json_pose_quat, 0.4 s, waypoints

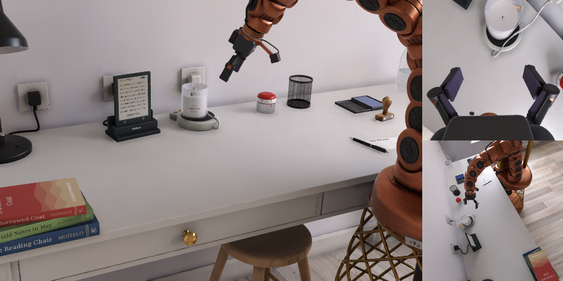R 295 -557 180, 31 -31 -90, -71 -71 0, 96. Camera 1045 822 636, -42 -82 -39, -90 44 3
{"arm": {"position": [0.295, -0.557, 0.180], "rotation": [0.088, 0.900, -0.373, 0.207], "gripper": 0.096}}

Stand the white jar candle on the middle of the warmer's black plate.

{"arm": {"position": [0.290, -0.547, 0.183], "rotation": [0.084, 0.902, -0.373, 0.201]}}
